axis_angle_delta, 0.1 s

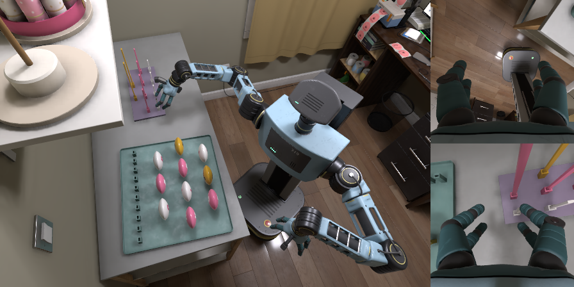R 286 -635 127, 51 -30 -81, -58 -81 -6, 56, tips 19 -36 131, 19 36 131, -19 36 131, -19 -36 131. L 345 222 140, 0 0 -100, 0 -100 0, 112, tips 19 66 131, 19 -66 131, -19 -66 131, -19 66 131. Base. Camera 715 155 1157, -38 -35 -86, -72 70 3

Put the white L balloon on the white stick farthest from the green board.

right position: 2.5 5.1 1.4; rotation: 0.55 0.01 -0.84 10.7; thumb: 0.0 0.0 0.0; index: 0.0 0.0 0.0; middle: 0.0 0.0 0.0; ring: 0.0 0.0 0.0
left position: 0.0 0.0 0.0; rotation: -0.98 0.17 -0.03 0.1
base: 0.0 0.0 0.0
